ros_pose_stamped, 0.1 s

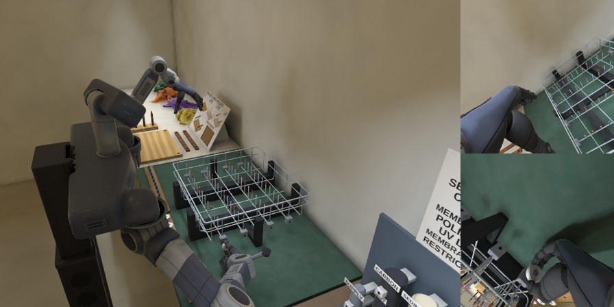R 383 -45 70, -3 100 -1, 17 -1 -98, 28, tips 16 24 124, 24 67 125, 7 67 125, -10 43 56, -22 42 51. L 401 459 446, 0 0 -100, -100 0 0, 96, tips 15 12 123, 21 -106 124, 4 -106 125, -13 -107 122, -28 -104 102. Base. Camera 29 -911 986, 34 81 -48, 92 -39 0
right_pose: {position: {x: 0.3831, y: -0.0448, z: 0.0703}, orientation: {x: -0.707, y: -0.071, z: -0.052, w: 0.702}}
right_gripper: {position: 0.0279}
right_thumb: {thumb_x: 0.0156, thumb_y: 0.0245, thumb_z: 0.1239}
right_index: {index_x: 0.0236, index_y: 0.0674, index_z: 0.1250}
right_middle: {middle_x: 0.0066, middle_y: 0.0673, middle_z: 0.1253}
right_ring: {ring_x: -0.0098, ring_y: 0.0426, ring_z: 0.0557}
right_little: {little_x: -0.0221, little_y: 0.0417, little_z: 0.0508}
left_pose: {position: {x: 0.4005, y: 0.4595, z: 0.4463}, orientation: {x: 0.707, y: -0.707, z: 0.000, w: 0.002}}
left_gripper: {position: 0.0960}
left_thumb: {thumb_x: 0.0151, thumb_y: 0.0120, thumb_z: 0.1231}
left_index: {index_x: 0.0211, index_y: -0.1057, index_z: 0.1242}
left_middle: {middle_x: 0.0040, middle_y: -0.1062, middle_z: 0.1253}
left_ring: {ring_x: -0.0125, ring_y: -0.1069, ring_z: 0.1215}
left_little: {little_x: -0.0281, little_y: -0.1044, little_z: 0.1022}
base: {forward: 0.0000, left: 0.0000, turn_left: 0.000}

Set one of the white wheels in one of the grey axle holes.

right_pose: {position: {x: 0.3829, y: -0.0370, z: 0.0698}, orientation: {x: -0.708, y: -0.072, z: -0.052, w: 0.701}}
right_gripper: {position: 0.0130}
right_thumb: {thumb_x: 0.0164, thumb_y: 0.0391, thumb_z: 0.1200}
right_index: {index_x: 0.0225, index_y: 0.0599, index_z: 0.1232}
right_middle: {middle_x: 0.0064, middle_y: 0.0598, middle_z: 0.1229}
right_ring: {ring_x: -0.0100, ring_y: 0.0420, ring_z: 0.0560}
right_little: {little_x: -0.0217, little_y: 0.0417, little_z: 0.0508}
left_pose: {position: {x: 0.4003, y: 0.4594, z: 0.4464}, orientation: {x: 0.707, y: -0.707, z: 0.000, w: 0.001}}
base: {forward: -0.0001, left: 0.0000, turn_left: 0.000}
